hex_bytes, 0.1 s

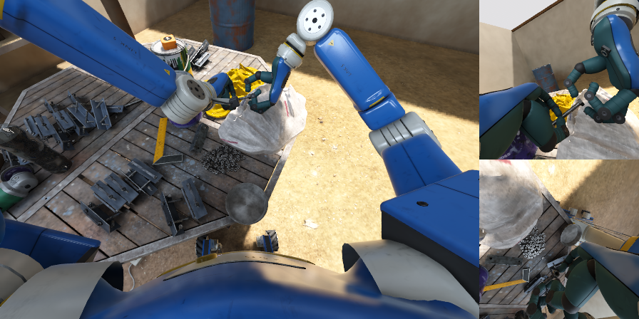R 17 330 418, -89 43 16, 23 72 -66, 11, tips 17 29 107, 17 65 108, 6 43 74. L -15 355 432, 42 86 29, 4 31 -95, 0, tips 18 -37 106, 19 -53 109, 7 -46 62. Camera 635, 0 85 53, 100 0 0

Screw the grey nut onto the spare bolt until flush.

8078037FC7FF80256CE49800800800800800800800800800800800800800800800FFF800800800800800800800800800
